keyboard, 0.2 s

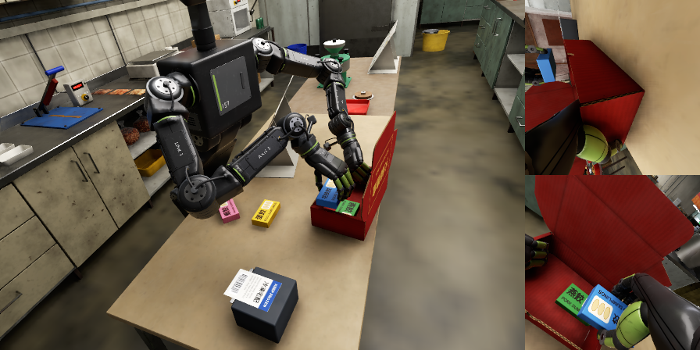R 127 542 683, 0 100 0, 89 0 -46, 53, tips 15 12 124, 21 79 125, 4 80 125, -13 79 121, -27 77 109. L 285 648 849, 69 66 -30, 50 -13 86, 8, tips 15 -35 124, 21 -57 125, 4 -59 125, -13 -54 122, -28 -56 109. Base. Camera 1455, -8 56 82, 99 14 0

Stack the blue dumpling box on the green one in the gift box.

R> d34 w20 e3 x15 L> x8
